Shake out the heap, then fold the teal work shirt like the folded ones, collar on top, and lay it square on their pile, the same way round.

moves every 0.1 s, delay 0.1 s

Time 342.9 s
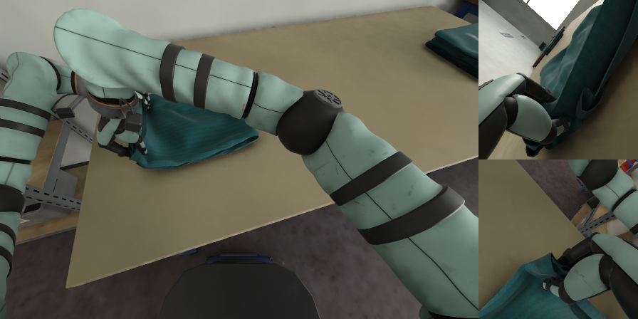C561 R447577295522597506406523473002t515533603i518547605m504547605e528545286 L430587341536592514411539476000t513464602i517452604m503452604e390573261 E500540

Lm500510496
hold
Lt504473484m500511495
hold
Li499522489
Lm502510496
hold
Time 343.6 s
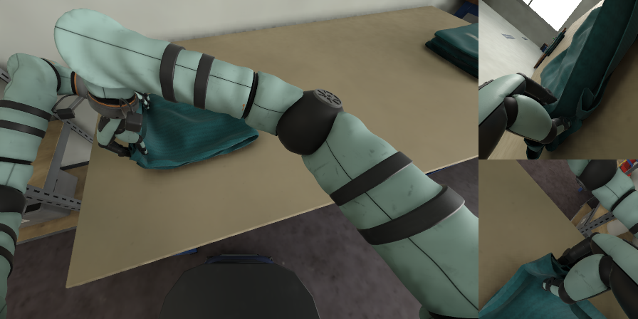C561 R447577295522597506406523473002t515533603i518547605m504547605e528545286 L430587341538592514412540476000t513464602i517452604m502453604e390573261 E500540

hold
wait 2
L501502499
R501497499 L501500499499500501500
R501496499 L502498499499500502500
R502495499500500501500 L502494500499500503500m500510495
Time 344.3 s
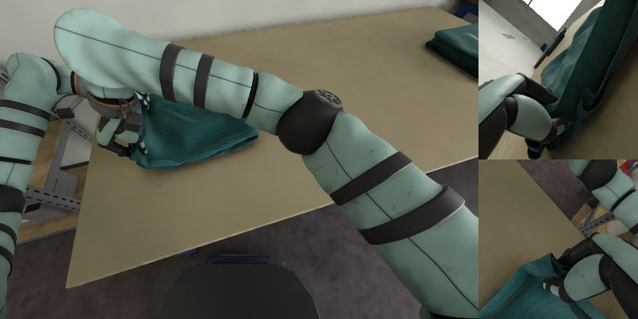C561 R447577295522597506406523473002t515533603i518547605m504547605e528545286 L430587341537592514411540476000t514464602i518453605m504453604e390573261 E500540

R502495499 L503490500500499504500
R502494500500500501500 L504487499500499504500
R503493499500500501500 L504485499499500504500
R503492499500500501500 L503485500499500504500
R502493499500500501500 L503486500500500504500
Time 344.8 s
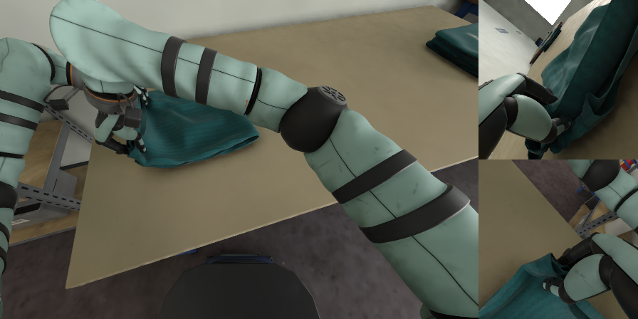C561 R448574295520598506406521473002t515533603i518547605m504547605e530544287 L432582341531594513409533475000t514464602i518453605m504454604e389569263 E500540

R502493499500500502500 L504486500500500504500
R502493499 L504485500500499504500t504472484
R503493499499500501500 L504485499500499504500
R503493499 L504485499499500504500
R502493499500500501500 L503487500499500504500t504472483
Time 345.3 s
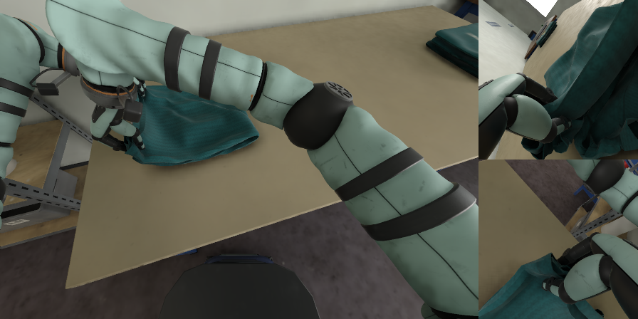C561 R448571295518598505406519472002t515533603i518547605m504547605e531543287 L433575342524596513407526474000t514464603i518453605m504454604e389563265 E500540

R502494499 L503488500500500504500i498522489m500510495
R502495499500500501500 L503490500500500503500
R502496499 L502492499
Li499523488
Li499523488
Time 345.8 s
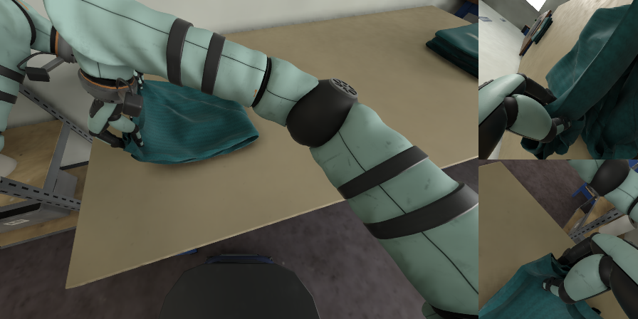C561 R449569295517598505405517472002t515533603i518547605m504547605e532542288 L434570342518598512406521474000t513464603i517453605m503455604e390559267 E500540

hold
L501498499t505471483
L501498499500500501500
Le498492500
Le494484497
Le494481497
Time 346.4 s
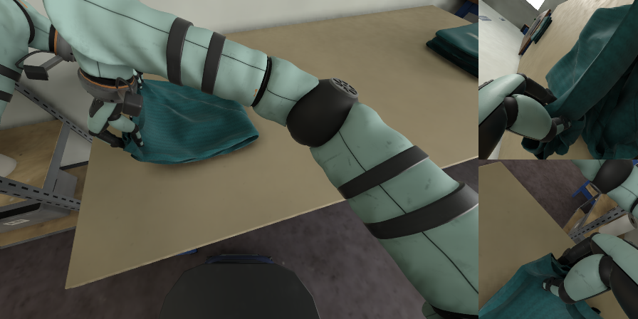C561 R449569295517598505405517472002t515533603i518547605m504547605e532542287 L434570342517598511406520474000t513464603i517453605m503455604e389557267 E500540

Le495481497
hold
hold
hold
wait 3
R501499499 L502500499500500499500
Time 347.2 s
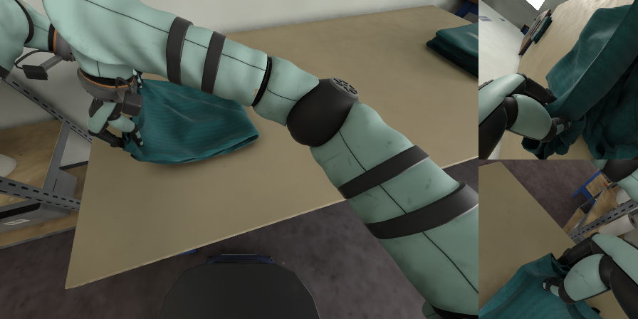C561 R449569295517598505405517472002t515533603i518547605m504547605e532542288 L434570342517598512406520474000t513464603i517453605m503455604e386549265 E500540

R501501499 L502503499
R501503499 L501506499500500498500e501503500
R501503499500500499500 L501507499501500497500
R501504499 L502508499501500497500
R501505499501500499500 L502510499500500497500
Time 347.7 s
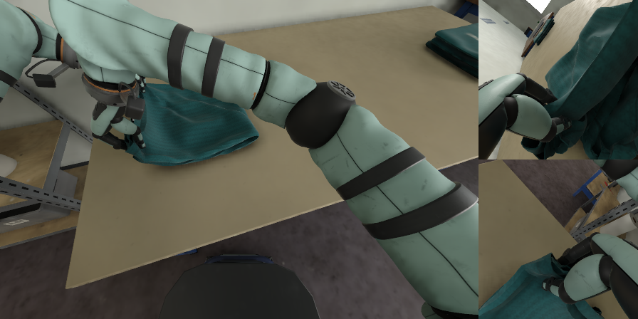C561 R449571295518598505406518472002t515533603i518547605m504547605e531543288 L434573342521597512407524474000t513464603i517453605m503455604e386551264 E500540

R501505499 L502510500500500497500
R501505499500500499500 L502510499500500497500
R501505499 L502509499500500497500
R501504499 L502508499500500497500
R501502499 L502506499
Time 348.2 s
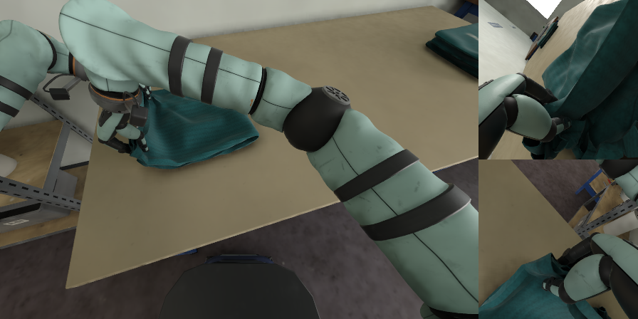C561 R449575295519598505406520472002t515533603i518547605m504547605e531544287 L435580343527595512408529474000t513463603i517452605m503455604e386556264 E500540

R501501499501500499500 L502504499500501499500
hold
R501499499500500500500
hold
hold
L499499498
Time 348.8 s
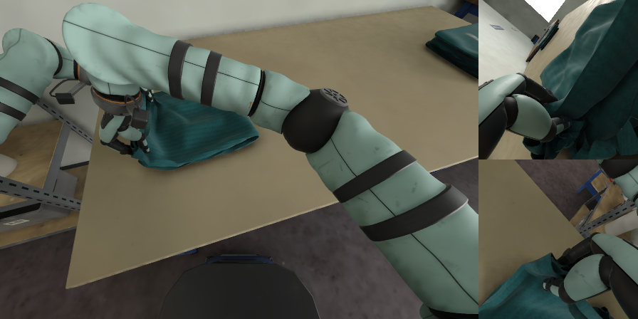C561 R449576295520598506406521473002t515533603i518547605m504547605e531545287 L435582343529595512408531474000t513463603i517452605m503455604e386558264 E500540

L498499498t502484491i499513494m501501498
L498498498t500509501i500492500m501485502
L498498498501499500500t500527502i500478501m501478502
L498498498t500531501i501475500m501480501
L498498498500500500500t500525501m500484500
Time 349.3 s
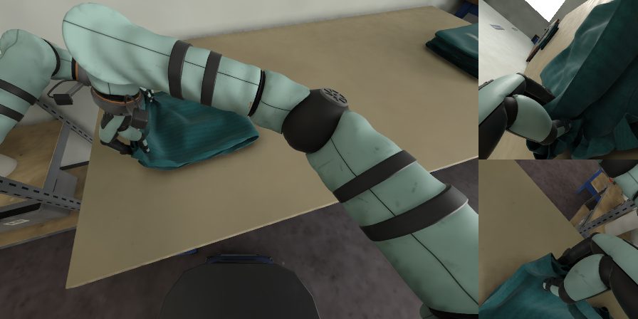C561 R449576295520598506406521473002t515533603i518547605m504547605e531545287 L434582342529595512409531474013t513470604i517446605m503444605e386558263 E500540

L498499498t500511499i500493499
L498499498t500503500m500496500
L498498498
L498498498
L498499498
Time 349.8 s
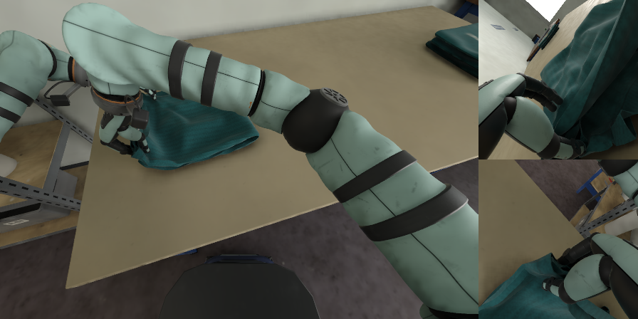C561 R449576295520598506406521473002t515533603i518547605m504547605e531545287 L432582342529595512409531474052t513493604i517428605m504428605e385558262 E500540

L498499498
L498498498
L498498497
L498499497
L498498498
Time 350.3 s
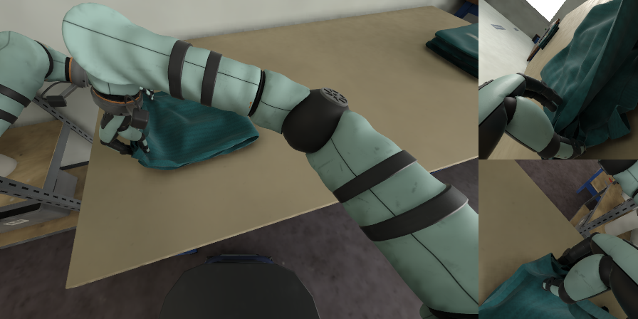C561 R449576295520598506406521473002t515533603i518547605m504547605e531545287 L431582341529595512409531474052t513493604i517428605m504428605e385557261 E500540

L498498498
L498498498
hold
hold
hold
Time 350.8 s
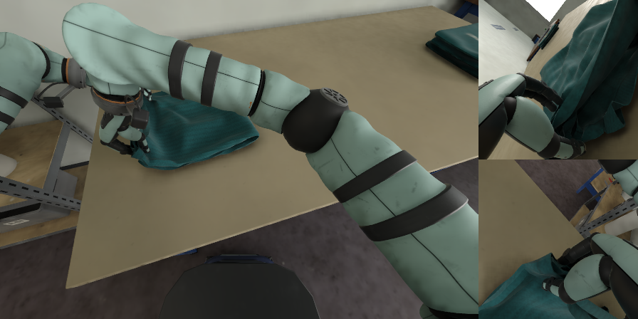C561 R449576295520598506406521473002t515533603i518547605m504547605e531545287 L429582341529595512409531474052t513493604i517428605m504428605e384557261 E500540

L501499499
L501501499
L501501499
L501501499
L502501498
L502501498
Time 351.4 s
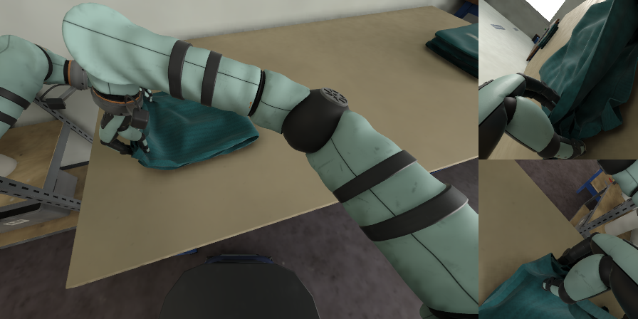C561 R449576295520598506406521473002t515533603i518547605m504547605e531545287 L429584341529595512409531474052t513493604i517428605m504428605e384558261 E500540

L501501499
hold
L501499499
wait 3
L501499499
L501500499
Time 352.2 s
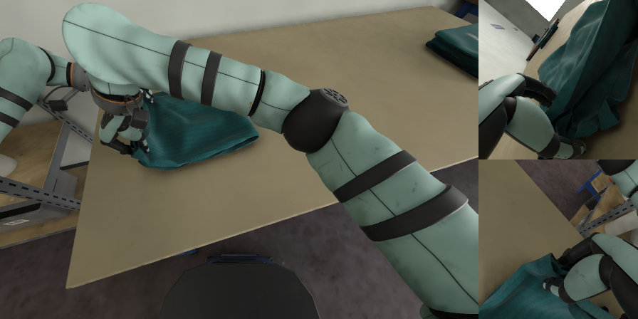C561 R449576295520598506406521473002t515533603i518547605m504547605e531545287 L430585341529595512409531474052t513493604i517428605m504428605e384559261 E500540

L502501499
L502502499
L502502499
hold
hold
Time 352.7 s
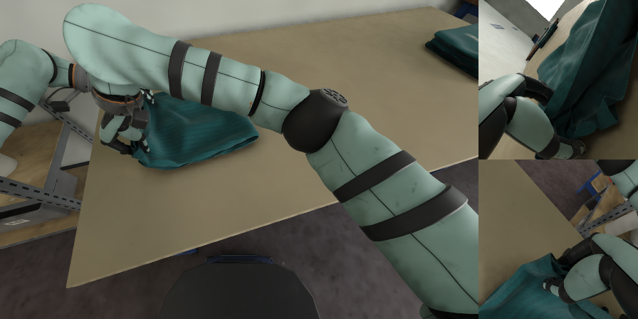C561 R449576295520598506406521473002t515533603i518547605m504547605e531545288 L430586341529595512409531474052t512493604i517428605m504428605e384559261 E500540

hold
Lt500499500
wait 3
L502502500t500493500i500506500m500506500
L503502500501500498500t500488500i500512500m500511500
L504502500t500487500i500512500m500512500
L504501500501500498500t501487499i500508499m500504499
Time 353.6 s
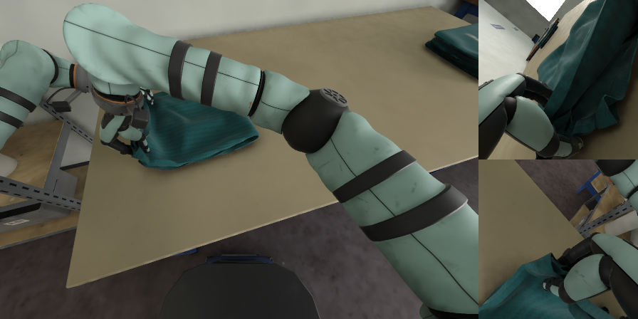C561 R449576295520598506406521473002t515533603i518547605m504547605e531545287 L430586342529595512409532474038t512486604i517436605m504435606e385559261 E500540

L504500499501500497500t502475493i500515496m500508497
L503499499t504467487i500522493m500512496
L503499499501501498500t503473489i500518494
L504500500501501498500t501487495i499511497m500509498
L504502500500500498500t500494498i499508498m500506499
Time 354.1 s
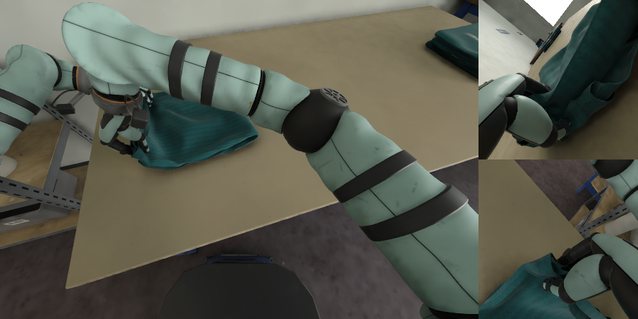C561 R449576295520598506406521473002t515533603i518547605m504547605e531545287 L432586342533593514410536475005t514464600i519449603m504445603e385561261 E500540

L504501500500500498500t500499500i499505499m500504500
L504501500501500498500t500501501i500504500m500503501
L504501500t499502502i500502501m500502501
L503500499500500499500t499503502i500501501
Lt499502501
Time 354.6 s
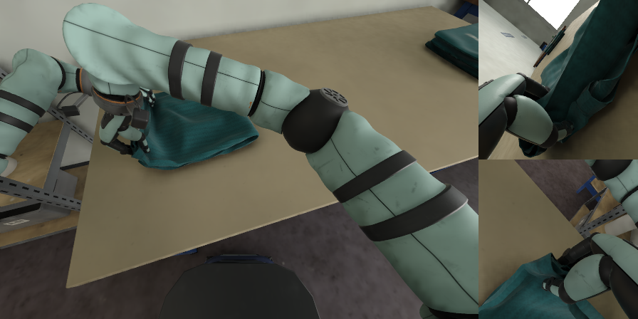C561 R449576295520598506406521473002t515533603i518547605m504547605e531545287 L433587342536592515411539476008t514469603i518450605m503447605e386563261 E500540

hold
Lt499502501i500499500
hold
Lt499502501
hold
Lt499503500
hold
L502501500500500500500i500499500
L503501500500500498500t499502501
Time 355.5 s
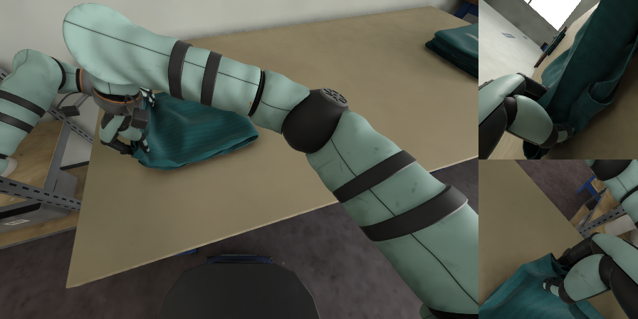C561 R449576295520598506406521473002t515533603i518547605m504547605e531545287 L433587342537592515412540475011t514471603i518449605m503447605e386563261 E500540

L503501499501500497500
L503502499501500498500
L504501500501501498500
L504501500501501497500
L504501499500500497500
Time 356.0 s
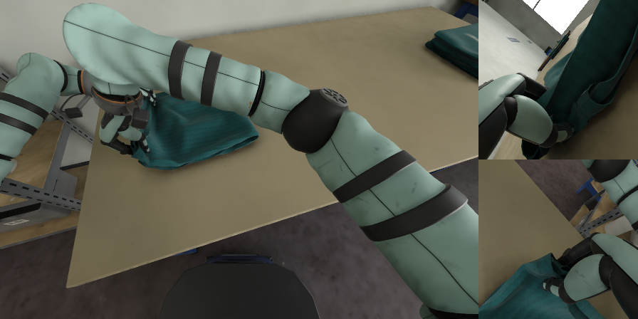C561 R449576295520598506406521473002t515533603i518547605m504547605e531545287 L435586343542590516413544477011t513471604i518448605m503447605e386564261 E500540

L503501499500500497500
L503501499501500498500
L503501499501500498500
L504501500501500497500
L504500500501500497500
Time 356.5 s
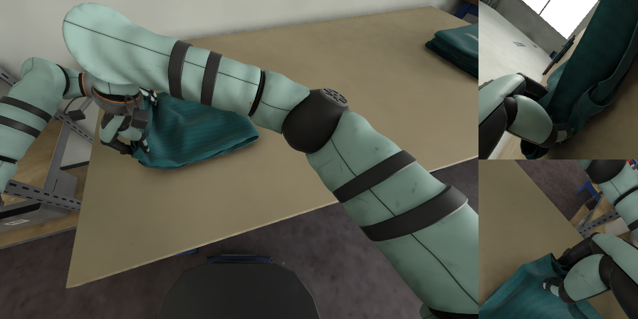C561 R449576295520598506406521473002t515533603i518547605m504547605e531545287 L436586343546587517416549477011t513471604i518448605m503447605e386566261 E500540

L503500499500500498500
hold
hold
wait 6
L501501499t501494498i500506498m500503499
L500503499500501501500t502482493i499513496m500507498
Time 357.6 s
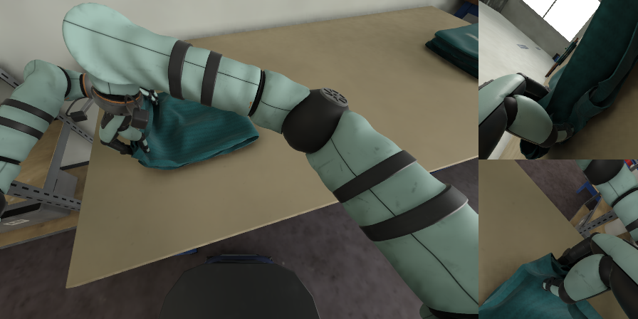C561 R449576295520598506406521473002t515533603i518547605m504547605e531545287 L436586343548586517417551477011t513471604i518448605m503447605e387567261 E500540

L499504499500501502500t504472486i499520492m500511496
L499503498499500502500t504472485i499519491m501512495
L499503498499500502500i500520490
L500503499m501512495
Lt504473485i501521490m500513495
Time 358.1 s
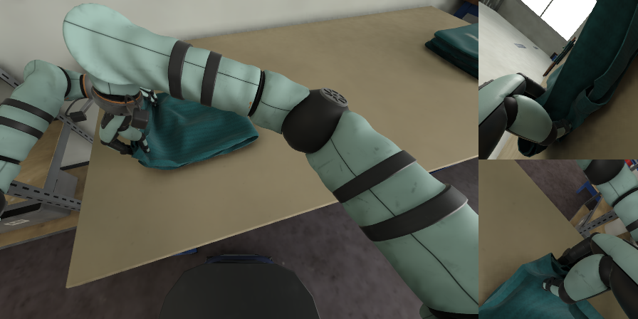C561 R449576295520598506406521473002t515533603i518547605m504547605e530545287 L435587343547587517416549478004t513466602i517451604m504448605e387567261 E500540

L501504499
hold
L500503499i500522490
hold
Lt504473484
Lt504472484i499522489m502514494
hold
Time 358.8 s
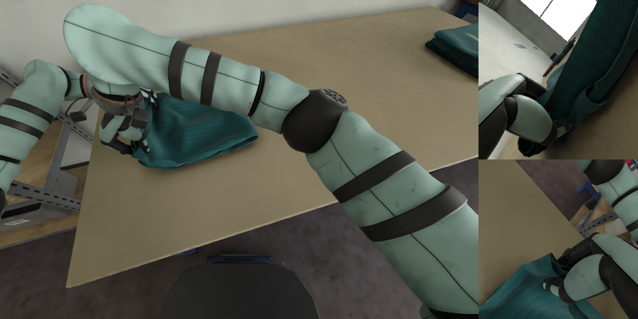C561 R449576296520598506406521473002t515533603i518547605m504547605e530545288 L435587343547587517416550478004t514466603i518451605m503448605e387567261 E500540

hold
hold
L501499499500500500500
L501499499500500501500
L501500498499500503500i498522489e503502503
L501497498499500505500e503501503
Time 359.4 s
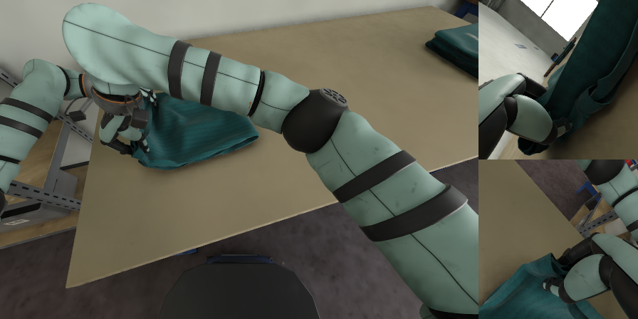C561 R449576295520598506406521473002t515533603i518547605m504547605e530545287 L435587343547587517416550478003t514466603i518451605m505450605e387567261 E500540

L501494498499499505500
L501490499498499505500m499512495
L501487499499500505500i498522489
L502487498499500505500
L502487498499499505500t503471483i498522489
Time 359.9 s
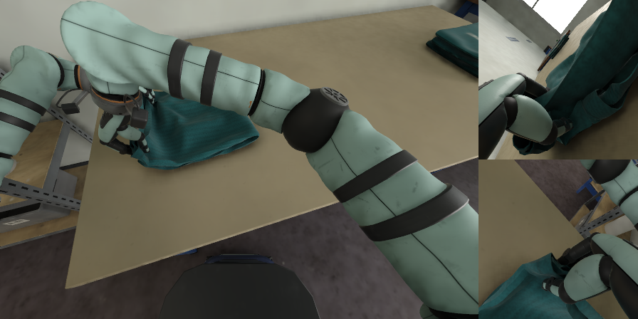C561 R449575295520598506406521473002t515533603i518547605m504547605e531545287 L435583342539591516412542476002t514466603i518451605m505451605e387564262 E500540

L501488499499499505500m500511494
L501489499499500504500
L501491499500500503500i498522489
L501493499500500502500t503470483
hold
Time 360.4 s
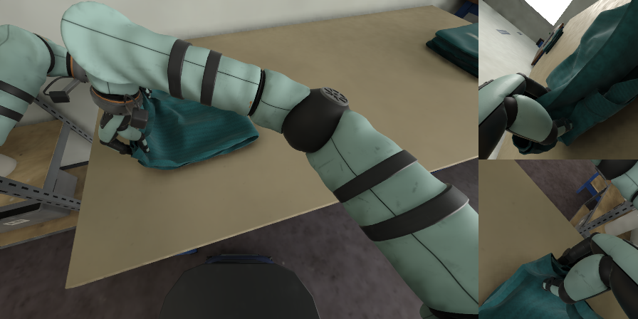C561 R449576295520598506406521473002t515533603i518547605m504547605e531545287 L435578342532594514409534475002t514466603i518452605m505452604e386559263 E500540

Lm499511495
hold
Lm499512495
hold
Li498523488m501512494
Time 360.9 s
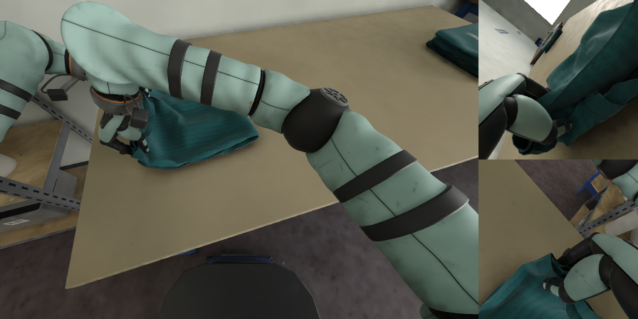C561 R449576295520598506406521473002t515533603i518547605m504547605e531545287 L435577342531594514409534475002t514467603i518452605m503452605e386559263 E500540

Lt504469482
R501498499 L502498499500500501500
R502496499 L503495499
R504493499500500501500 L503492499500500501500
R506490500500500502500 L505490500500500502500
